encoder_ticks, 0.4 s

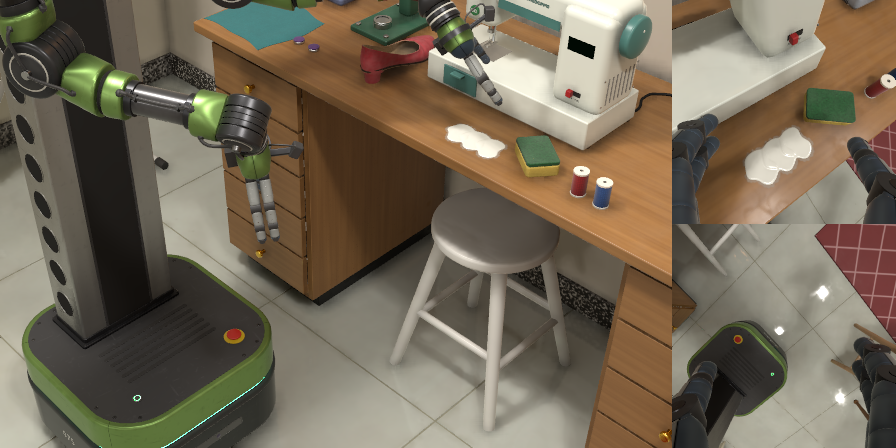R joints -29 6 80 39 -98 64, 405 42 50, 7 9 -99, 80 -60 0, 126, tips 0 -75 146, 12 74 147, -12 74 147. L joints 43 -1 97 40 -62 77, 490 539 141, 35 46 -82, 79 -61 0, 124, tips 0 71 145, 12 -70 147, -12 -70 147. Torso joints 720. Camera 1519 -856 1131, -57 55 -62, 70 72 -1
1722,2114,2963,2490,936,2779,126,0,-75,146,12,74,147,-12,74,147,2543,2038,3150,2503,1341,2926,124,0,71,145,12,-70,147,-12,-70,147,720

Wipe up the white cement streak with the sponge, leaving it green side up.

1722,2114,2963,2490,936,2779,126,0,-75,146,12,74,147,-12,74,147,2543,2040,3191,2490,1307,2957,124,0,71,146,12,-70,147,-12,-70,147,697
